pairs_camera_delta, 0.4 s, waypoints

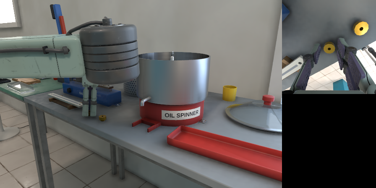R -182 52 758, -10 96 26, 20 28 -94, 37. Base. Camera 1048, -2 -96 -29

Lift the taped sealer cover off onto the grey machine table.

position x=-3 y=-81 z=-12 rotation rx=+0.0 ry=+2.7 rz=+0.6 grip=-1
